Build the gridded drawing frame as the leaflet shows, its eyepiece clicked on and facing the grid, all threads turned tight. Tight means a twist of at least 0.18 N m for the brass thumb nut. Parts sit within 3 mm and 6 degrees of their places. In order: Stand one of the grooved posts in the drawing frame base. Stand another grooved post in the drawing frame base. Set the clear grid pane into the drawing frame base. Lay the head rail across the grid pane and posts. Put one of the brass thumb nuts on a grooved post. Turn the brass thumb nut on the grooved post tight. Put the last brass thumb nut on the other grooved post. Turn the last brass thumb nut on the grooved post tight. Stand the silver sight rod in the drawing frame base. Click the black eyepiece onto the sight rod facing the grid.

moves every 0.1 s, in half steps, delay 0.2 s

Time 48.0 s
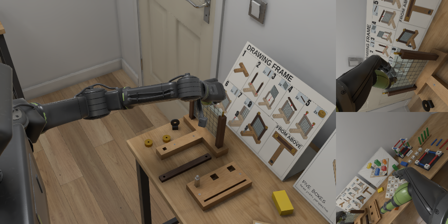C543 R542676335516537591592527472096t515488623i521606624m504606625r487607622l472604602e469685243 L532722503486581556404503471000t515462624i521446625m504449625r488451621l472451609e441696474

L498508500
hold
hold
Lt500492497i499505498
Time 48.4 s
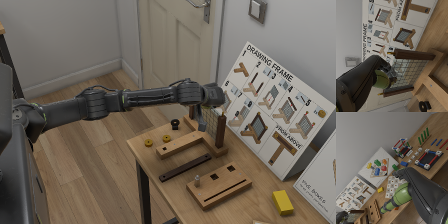C543 R542676335516537591592527472096t515488623i521606624m504606625r487607622l472604602e469685243 L532726503486581557404503471000t515462624i521446625m504449625r488451621l472451609e441697474

Lt500497499i500502499m500501499r500501500
Lt500501500i500499500m500499500r500499500l500499500
Lt500503500i500497500m500497500r500496500l500496500
Lt500505500i500495500m500495500r500494500l500494500
Lt500507500i500492500m500490500r500490500l500484501
Li500494500r500490500l500488500
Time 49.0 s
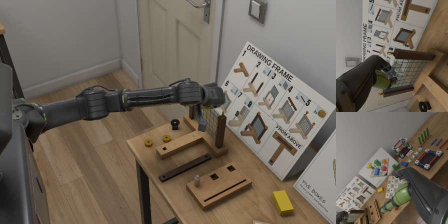C543 R542676335516537591592527472096t515488623i521606624m504606625r487607622l472604602e469685243 L532726502486581557404503471004t516465624i521444625m504446625r488448622l472448609e441697474

Lt500501500l500493499
L498496498t499504500i500494500m500494500r500492500l500493499
L500482488t499506500i500493500m500493500r500492500l500492500
L504466476
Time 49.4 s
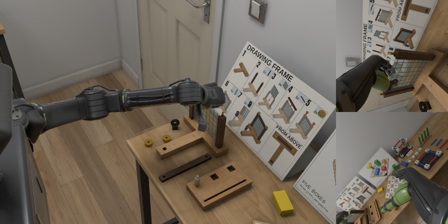C543 R542676335516537591592527472096t515488623i521606624m504606625r487607622l472604602e469685243 L532725502486581557404503471018t516470624i521437625m504437625r488437622l472436609e441696474

L504460474
L504464476
L500478486
hold
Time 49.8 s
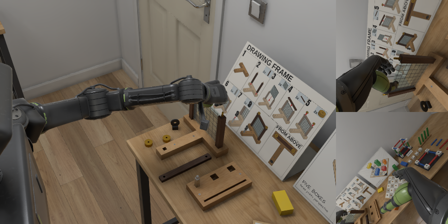C543 R542676335516537591592527472096t515488623i521606624m504606625r487607622l472604602e469685243 L533718497486581557404504471030t515476624i521431625m504431625r487430622l472428609e443695473

hold
hold
L498498502t500501501i500498501
Lt500508502i501489502m500494501r500505498l500501500
Lt500521502i502477502m501482502r501521485l503514495
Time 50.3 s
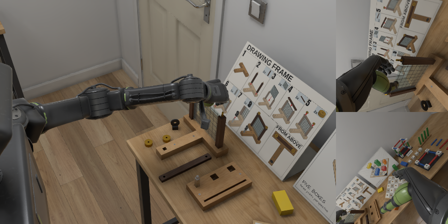C543 R542676335516537591592527472096t515488623i521606624m504606625r487607622l472604602e469685243 L534718497486581557404503471031t515476624i521430625m504431625r487430622l472428609e444694473

Lt501530499i502471499m502471501r502528467l507530479
Lt501527497i502477497m502471499r502522454l507530462
Li501487497m502481498r501507465l504515462
Lr501501480l500502476
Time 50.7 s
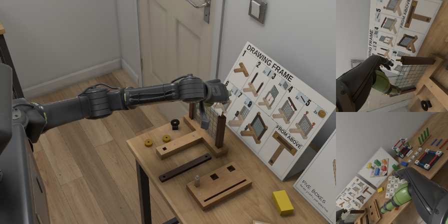C543 R542676335516537591592527472096t515488623i521606624m504606625r487607622l472604602e469685243 L534717497486581557404503471081t515501626i523403627m505407627r489457596l477453595e444694473

Lr500500494l500500491
Lr500500498
L494490499498504502500t500489501i500511501m500512500r500500498l500500496
L486476498495510503500i500512501
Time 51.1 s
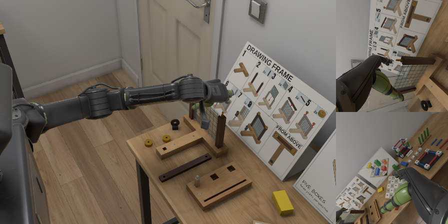C543 R542676335516537591592527472096t515488623i521606624m504606625r487607622l472604602e469685243 L534717497486581557404503471096t515512623i524394624m507394625r490460568l479461563e444694473

L477458494491520505500t500486501i500512500m500511500r500500499
L467446491487528506500t500488500i500511500m500512500
L463442488485530506500t500488500i500512500m500512500
L466450484485532508500t500488500i500512500m500512500
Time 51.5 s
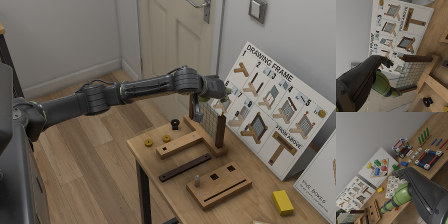C543 R542676335516537591592527472096t515488623i521606624m504606625r487607622l472604602e469685243 L531712496489584554402499482075t515498625i523408625m507407625r490460566l479461560e441693475

L468464483485534508500t499500500i500502500m500504500
L471478481485534508500t500495500i500501500m500502500r500500499l500500499
L473498477485534508500t500498500i500505500m500505500r500499500l501500500
L477514476485534508500i500505500
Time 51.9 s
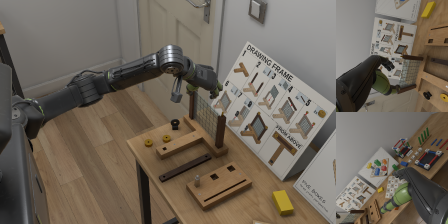C543 R542676335516537591592527472096t515488623i521606624m504606625r487607622l472604602e469685243 L524702492497589546400494506054t515488625i523419626m506419626r490460566l478461560e435689481

L480532474485532508500t500496500i500504500r500500501
L482546471485532508500
L485558469483534507500t500492499i500504499m500503499r500500498l500500498
L487562470483534507500t500499500i500502500m500502500r500500499l499500500
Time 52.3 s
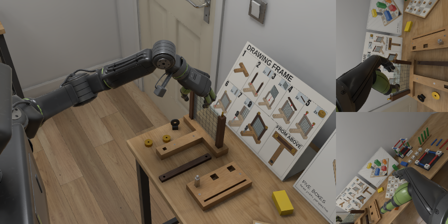C543 R542676335516537591592527472096t515488623i521606624m504606625r487607622l472604602e469685243 L520709485503594534407490535044t515483625i523424626m506424626r490460566l479461560e429691483

L487564470485534508500i500499500m499500500r500500501
L487564470485534508500t500502500i500498500m500499500r500500501l500500501
L485564469485532508500m500499500
L485564469485532508500
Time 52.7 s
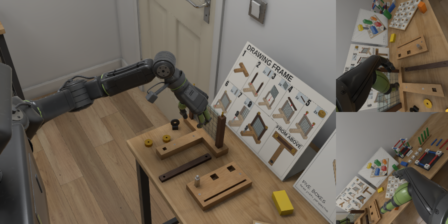C543 R542676335516537591592527472096t515488623i521606624m504606625r487607622l472604602e469685243 L517721479505597523418491556041t515481625i523425625m506425625r490460566l478461560e427695482

L487564470485534508500
L489564468485534508500
L489564468485532508500
L488566472487532506500
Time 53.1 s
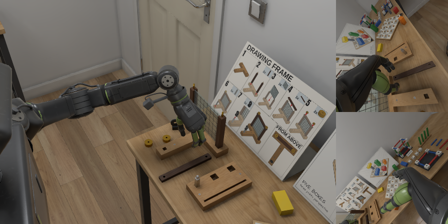C543 R542676335516537591592527472096t515488623i521606624m504606625r487607622l472604602e469685243 L515736471503599511435494575042t515482624i523425625m506425625r490460566l478461560e427700479

L489562478489524504500
L494550487493514503500
L495532495
L496512499
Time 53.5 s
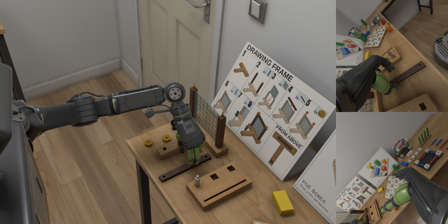C543 R542676335516537591592527472096t515488623i521606624m504606625r487607622l472604602e469685243 L513750466500600501451499587042t515482624i523425625m506425625r490460566l478461560e431704475

L498502500
hold
hold
hold
hold
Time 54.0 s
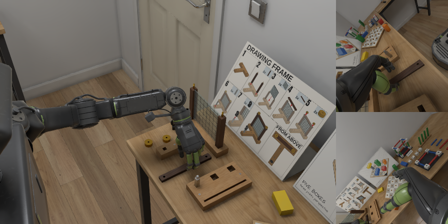C543 R542676335516537591592527472096t515488623i521606624m504606625r487607622l472604602e469685243 L512753465500600501452499588042t515482624i523425625m506425625r490460566l478461560e432705474

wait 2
L498512500498500500500t500498500m500501500
L498528500496500499500t500494499i500502500m500503499r500500499l500500499
L498534500t500495500i500504500m500505500r500500501l501500500
L498528500t500496500r500500501
L498516500i500504500m500504500
